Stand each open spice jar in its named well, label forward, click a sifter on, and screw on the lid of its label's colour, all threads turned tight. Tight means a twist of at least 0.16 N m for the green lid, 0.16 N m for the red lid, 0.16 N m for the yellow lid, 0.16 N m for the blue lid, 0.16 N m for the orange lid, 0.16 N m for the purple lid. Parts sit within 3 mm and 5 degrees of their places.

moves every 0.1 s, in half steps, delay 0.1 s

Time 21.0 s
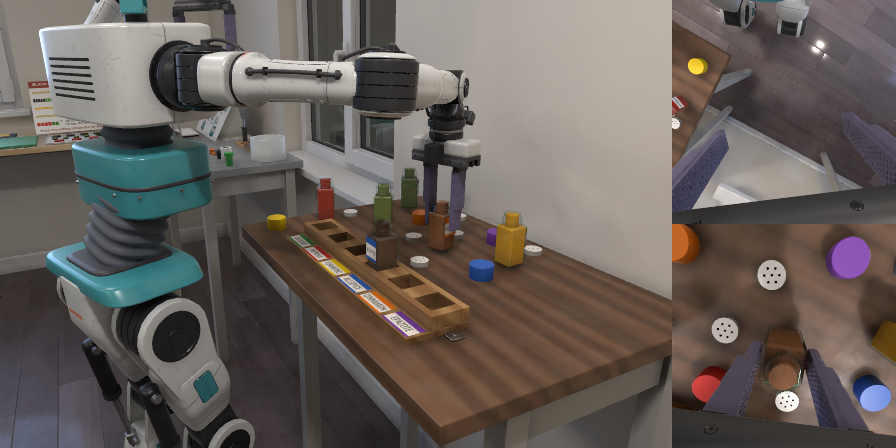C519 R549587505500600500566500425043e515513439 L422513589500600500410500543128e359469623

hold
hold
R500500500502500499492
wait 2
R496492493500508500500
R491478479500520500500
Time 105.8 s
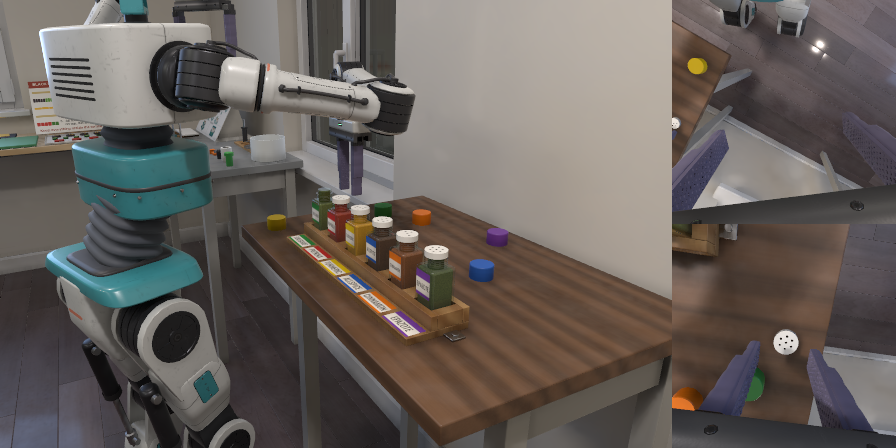C519 R505585565500600499457501590054e520527493 L422513589500600500410500543128e359469623

hold
R500510500
R500522500
R500544500
R500560500
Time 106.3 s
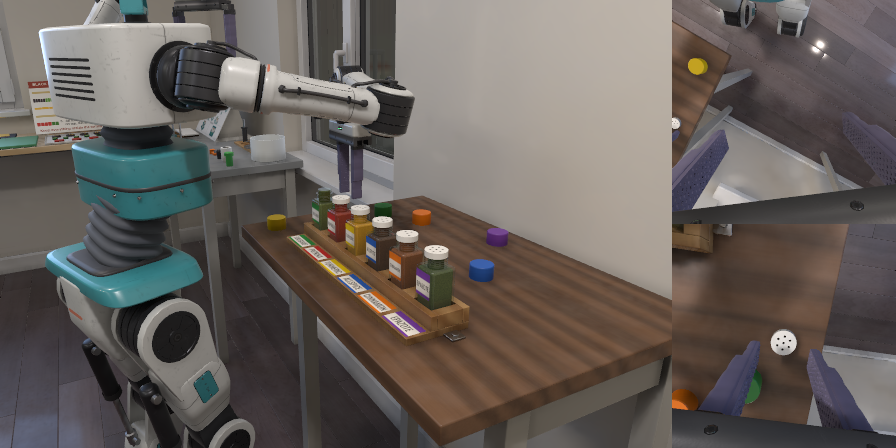C519 R505588566500600500457500590054e520528492 L422513589500600500410500543128e359469623

R500552500
R500532500500500500470
R500514500
R500506500
hold
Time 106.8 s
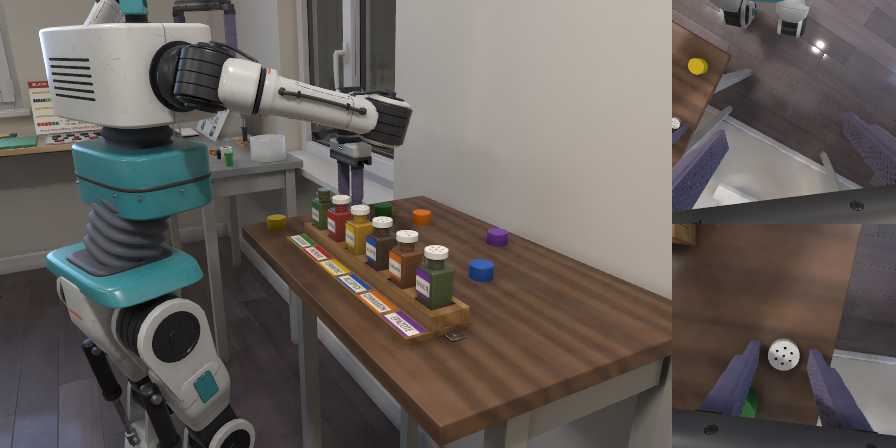C519 R506599566500600500457500590050e519532492 L422513589500600500410500543128e359469623

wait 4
R499502498
hold
hold
R496494491
R493482478
R487450454
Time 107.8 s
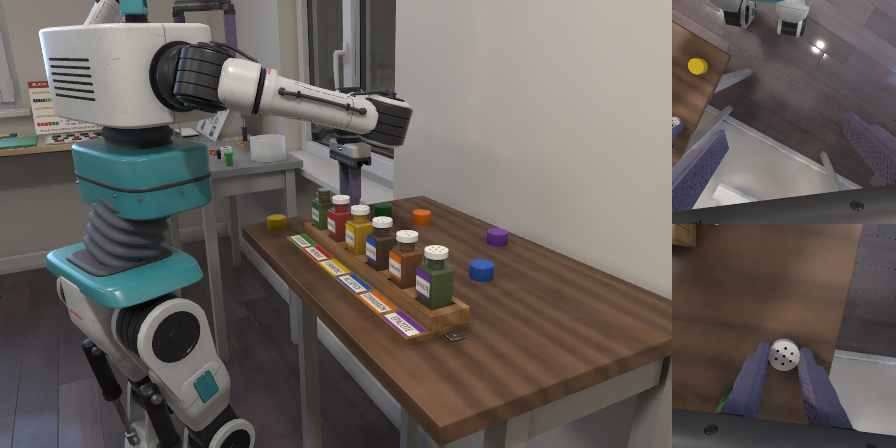C519 R505599565500600499457501590033e519532491 L422513589500600500410500543128e359469623

R477422429
R472404410
R469396401
R468400397
R468416397
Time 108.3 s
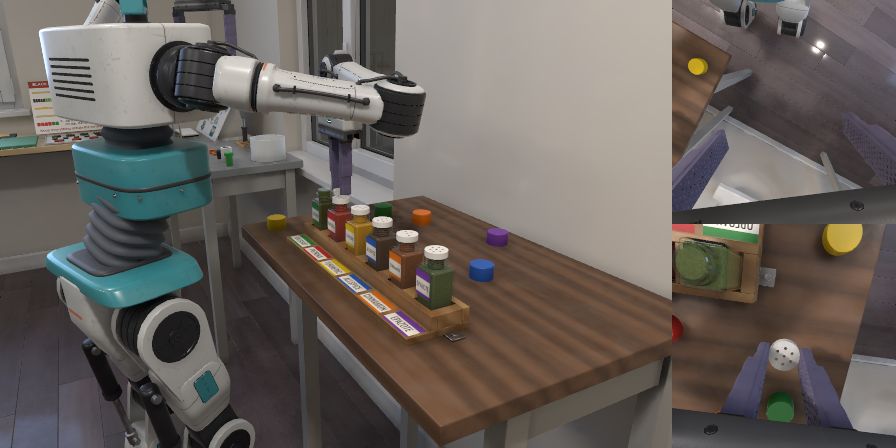C519 R499577545501600501457500590033e523524475 L422513589500600500410500543128e359469623

R470452403e494468418
R474486417e489478421
R483510444
R490520471
R495516489
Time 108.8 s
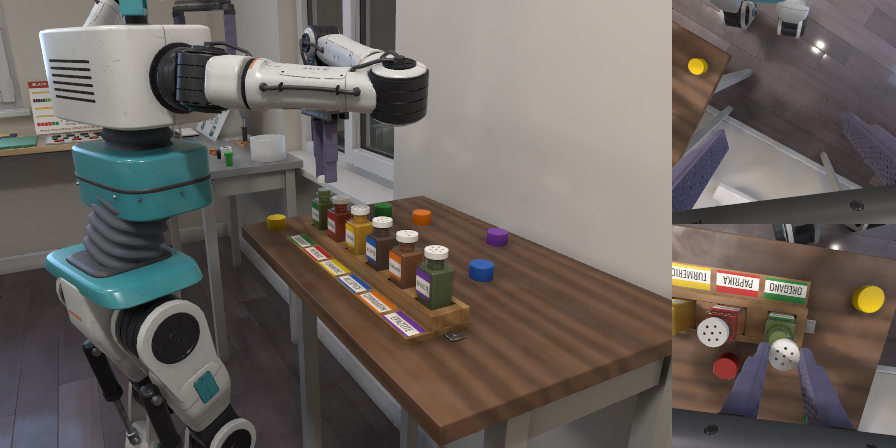C519 R492567521501600500457500590033e521517454 L422513589500600500410500543128e359470623

hold
R500500500
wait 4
R501498502
hold
hold
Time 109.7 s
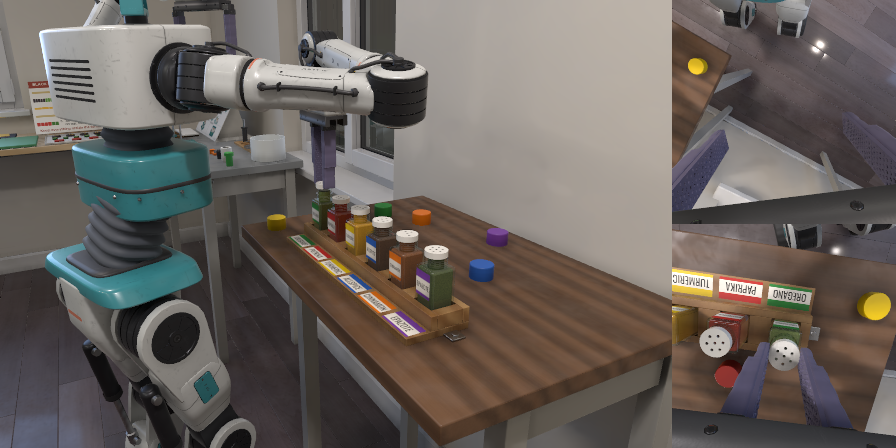C519 R491569520500600500457500590033e520517453 L422513589500600500410500543128e359470623

hold
R502504499
R501506497
R499508498
R500508500
R500508500
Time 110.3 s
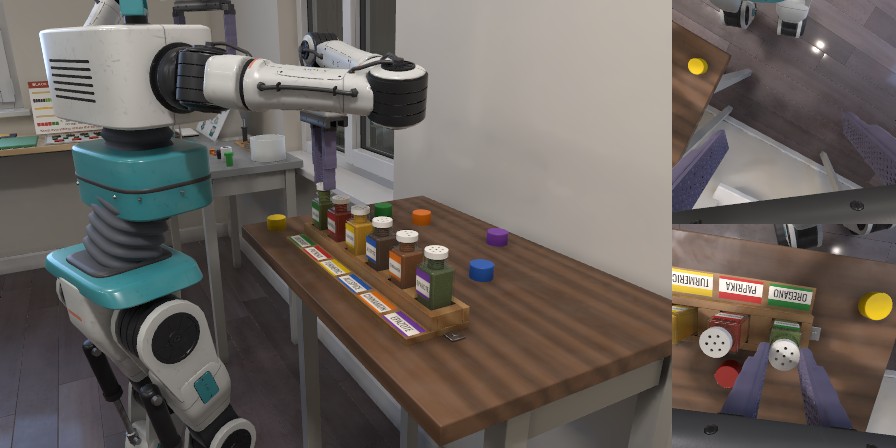C519 R491570520500600500457500590033e520517452 L422513589500600500410500543128e359470623

R500508500
hold
hold
hold
R500510500
R500520500
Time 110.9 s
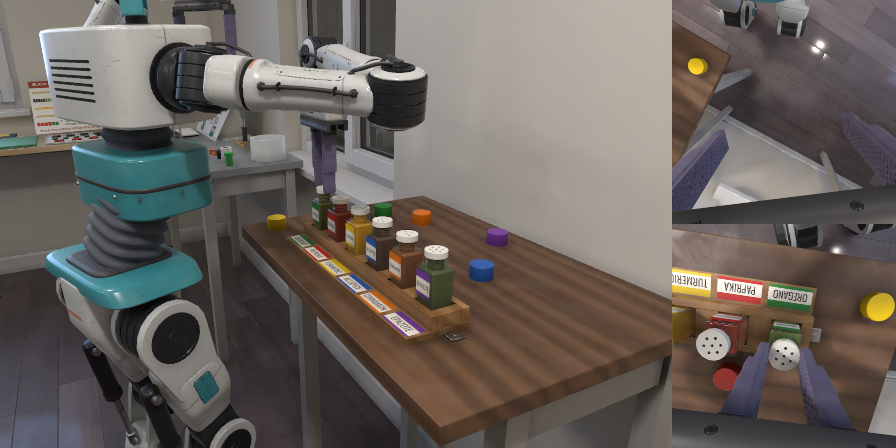C519 R491571520500600500457500590033e520518452 L422513589500600500410500543128e359470623

R500528500
R500534500
R500534500
R500532500
hold
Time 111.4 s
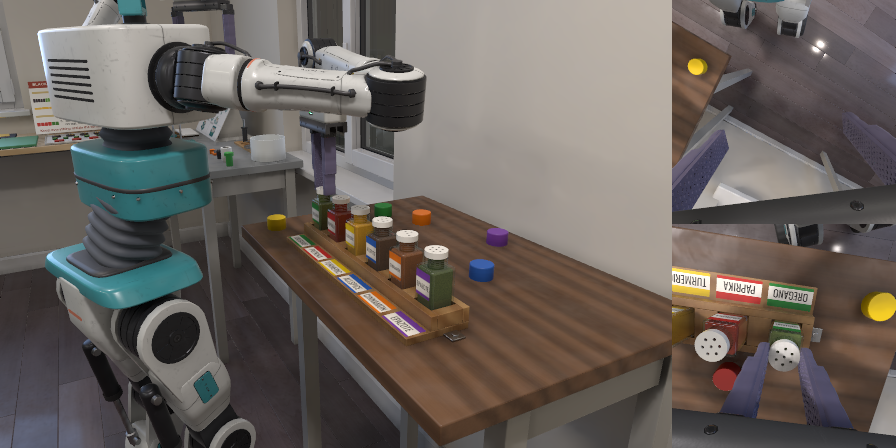C519 R491572520501600500457500590033e520518452 L421513589500600500410500543128e359470623

hold
R500522500
R500514500
R500508500
R500502500500500500521
R500500500
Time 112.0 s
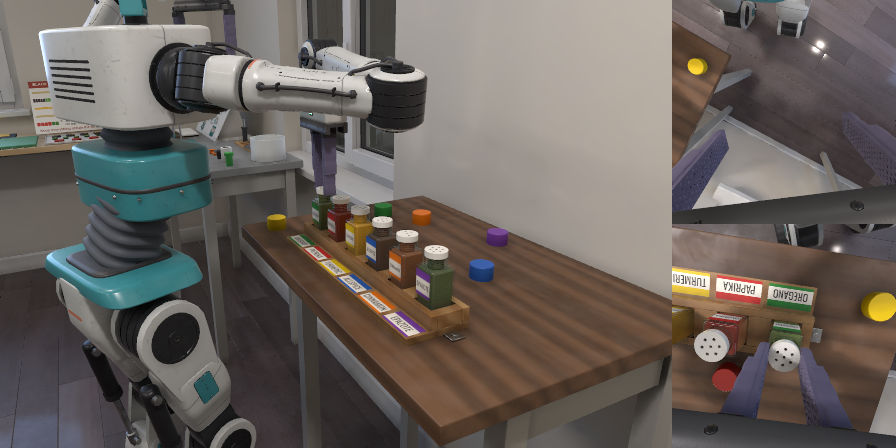C519 R491573520501600500457500590033e520518452 L422513589500600500410500543128e359470623

hold
hold
hold
hold
R500490500
R500476500500500500506
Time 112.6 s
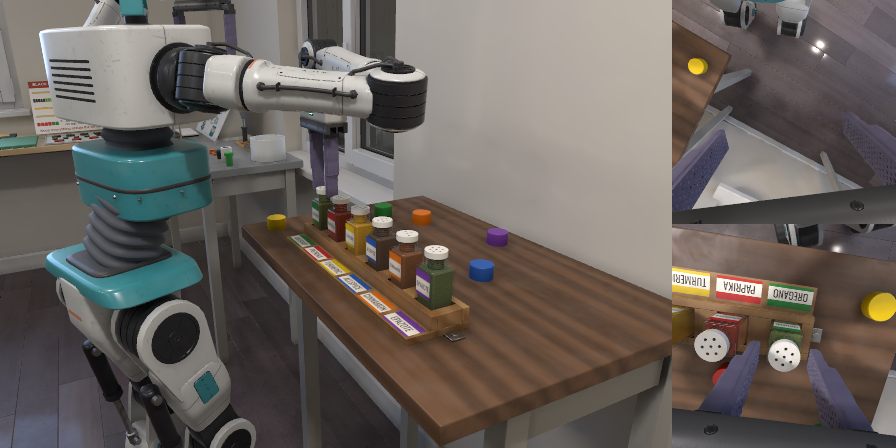C519 R491572520501600500457500590054e520518452 L422513589500600500410500543128e359470623

R504466507
R514466517
R533482543
R552500569
R569520587
